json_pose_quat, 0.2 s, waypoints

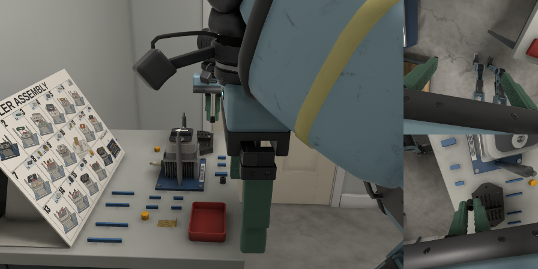R 428 -360 133, 1 0 -100, 100 -3 1, 12. L 411 287 281, 0 0 -100, 0 -100 0, 110. Base. Camera 452 575 471, 1 -92 -39, -100 -1 0
{"right": {"position": [0.428, -0.360, 0.133], "rotation": [0.004, 0.718, 0.696, 0.003], "gripper": 0.012}, "left": {"position": [0.411, 0.287, 0.281], "rotation": [0.000, 1.000, 0.000, 0.000], "gripper": 0.110}, "base": [0.000, 0.000, 0.000]}

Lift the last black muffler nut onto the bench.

{"right": {"position": [0.413, -0.373, 0.105], "rotation": [0.002, 0.855, 0.519, 0.004], "gripper": 0.000}, "left": {"position": [0.411, 0.287, 0.282]}}
